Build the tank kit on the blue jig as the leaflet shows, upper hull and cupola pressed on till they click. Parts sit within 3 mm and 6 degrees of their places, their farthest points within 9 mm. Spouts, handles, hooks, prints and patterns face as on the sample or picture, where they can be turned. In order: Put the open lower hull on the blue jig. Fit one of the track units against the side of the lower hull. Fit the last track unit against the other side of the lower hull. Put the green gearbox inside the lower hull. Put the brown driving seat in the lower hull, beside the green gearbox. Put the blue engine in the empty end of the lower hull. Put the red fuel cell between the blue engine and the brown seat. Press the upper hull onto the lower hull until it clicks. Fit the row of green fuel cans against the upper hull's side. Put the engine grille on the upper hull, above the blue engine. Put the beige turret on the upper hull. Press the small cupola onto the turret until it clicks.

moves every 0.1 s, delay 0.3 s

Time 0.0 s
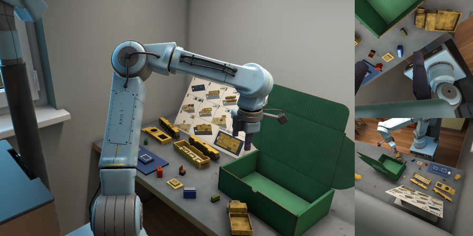C524 R554608440502600504525503403072e472548454

hold
R499500503500499499500
R496500508501497498500
R491500517501494496500
R487500526502491494500
R483500534503488492500
R481500537504486491500
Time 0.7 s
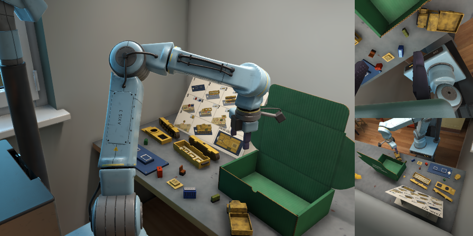C524 R552608444505600505530503405072e469549455

R480500540504486490500
R480499541505486490500
R480499540505486491500
R480499540506486492500
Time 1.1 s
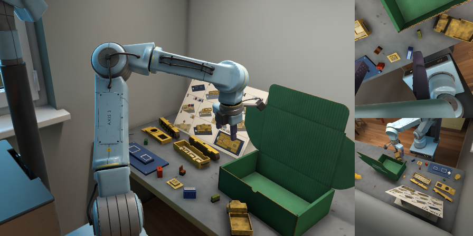C524 R545608458515598511546503411072e458550456

R479500541506486492500
R479500540507486492500
R479499540507485493500e480501491
R479499541508485493500e484500491
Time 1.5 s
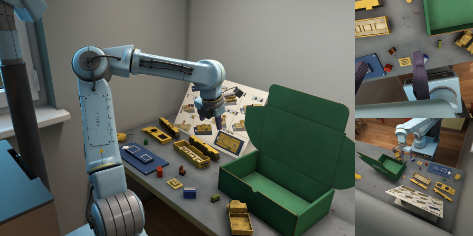C524 R535607478525593525566502425072e441554456

R479499541508486493500e485501493
R479499540508486494500e488501495
R478499541509485494500e491500495
R479499540509486495500
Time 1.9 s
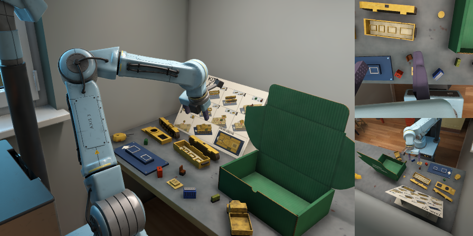C524 R527607493528588539579502439072e435554454

R478499540509486495500
R478498540510486496500
R477498540510485496500
R478498539510485497500
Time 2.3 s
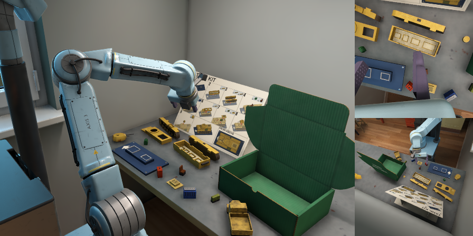C524 R518607511525580555590501457072e430555452

R478498538510486497500
R479498536510487498500
R484499529507490499500
R490499519505493499500
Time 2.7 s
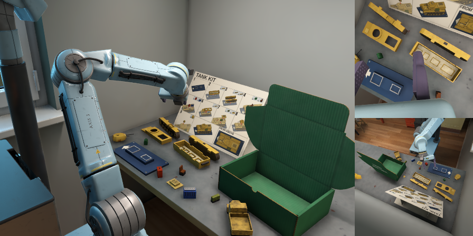C524 R509606528516569570598500478072e431554452

R494499510503496499500
hold
hold
hold
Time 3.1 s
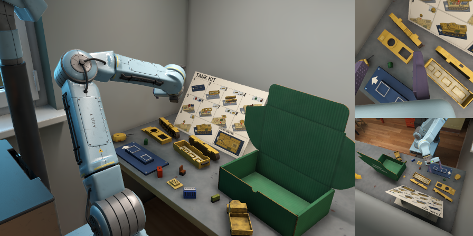C524 R502606539507562578600500491072e432555454

R502502499500498501500
R504504498500496501500
R509508495500493500500
R513512492499489500500
R518516491499486500500
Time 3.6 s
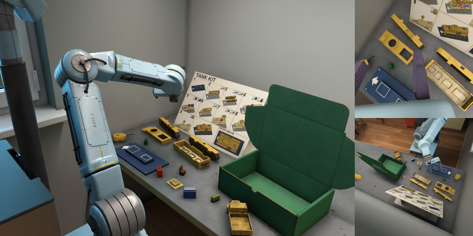C524 R502606539506562579600500493072e433555454

R520518489499484500500
R520522488499482500500
R521525488499482500500
R521531489499483500500
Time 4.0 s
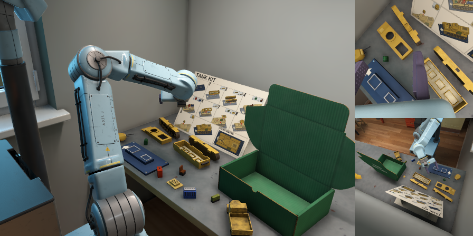C524 R508611536494562578600500508072e444553456

R520536489499483499500
R519540489499484499500
R516542490499487500500e532525525
R512543493499490500500e523530527
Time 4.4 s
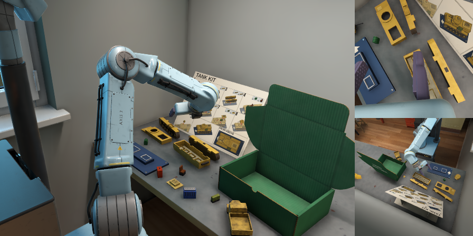C524 R516622531474563573594500533072e463554462

R508540496500493500500e514531526
R505533497500495500500e509526521
R503525498e503520516
R501515499e499515512
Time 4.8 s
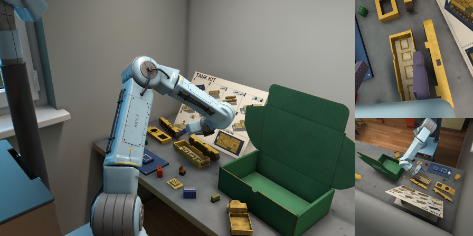C524 R523640527460564566586500551072e476564473

R500509500e497510508
Re498506505
hold
hold
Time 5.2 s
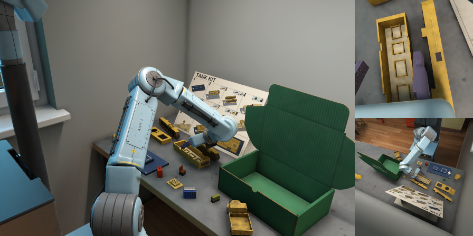C524 R525651526457564564584500555072e479574480

hold
R498504499500500500493
R497509497
R497514497
R497516497
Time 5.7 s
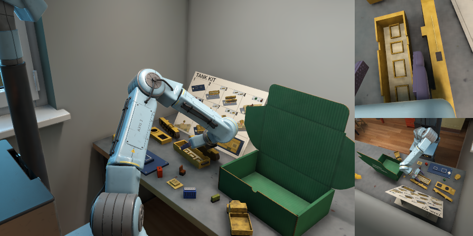C524 R525652526458564564584500555072e478575481

R498513498
R499507499
hold
hold
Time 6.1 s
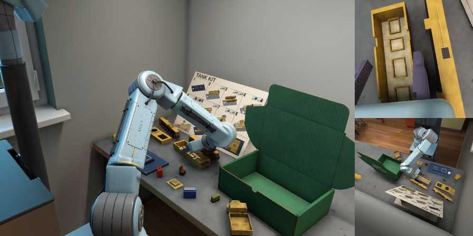C524 R523657525458564564584500555065e478578483

R500500500500500499488
hold
hold
hold
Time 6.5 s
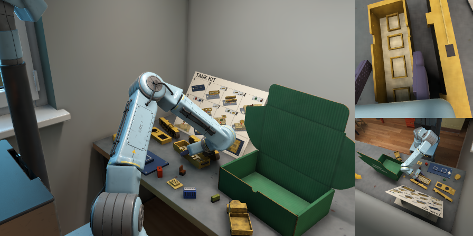C524 R523659525458564564584500555065e478579484

hold
R500500500500500500496
hold
hold
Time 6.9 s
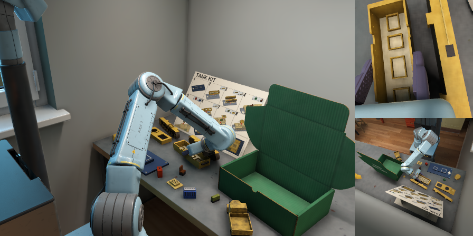C524 R523659525458564564584500555056e478579484

R500498500
R499495500
R496488499500499500500
R491481498
R481474497500499501500
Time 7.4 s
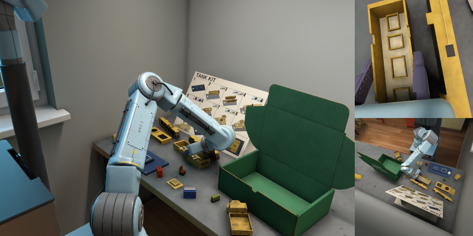C524 R523659525458564564584500555056e478579484

R471473497500498501500
R461476496500496500500e470475481
R453481495500496500500e466476479
R449487494500496500500e464481480
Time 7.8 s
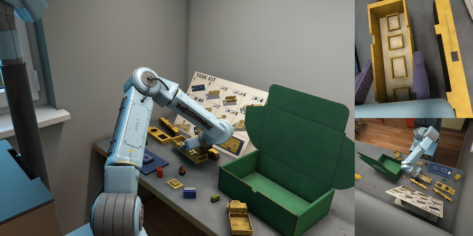C524 R519651524457564564583500556056e473573480

R448493494500495500500e464485481
R447497494500495500500e465488481
R448500494500496501500
R450503495500496501500
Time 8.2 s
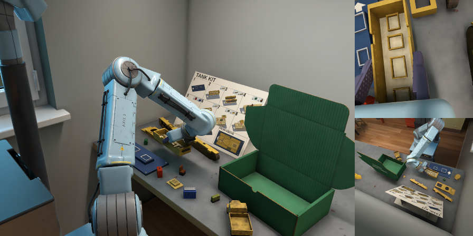C524 R500643522454564561580500560056e459563472

R454506495500496500500
R463509496500497500500
R472510497500497500500
R483509498
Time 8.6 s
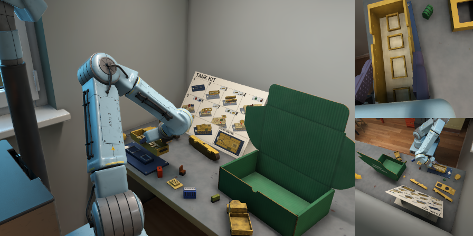C524 R477643520450564558576500565056e444559464

R491506499
R497503499
hold
hold
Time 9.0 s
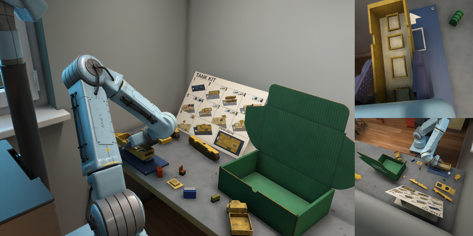C524 R464647519448564556573499568056e435561462

hold
R503501503
R506504506
R509507509
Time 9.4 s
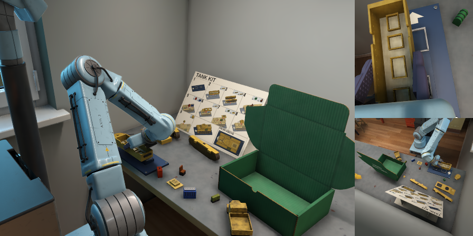C524 R464647518448564556573500568056e434561462

R510508511
R509509510
R506509507
R503508503e505504506
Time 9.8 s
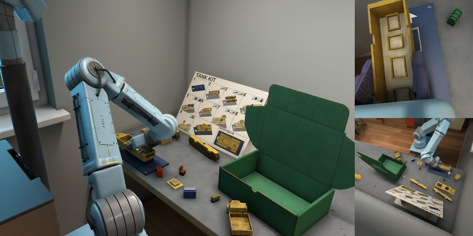C524 R466650521448564556573500569056e436563465

R501507500
R500505499
R500504500
hold
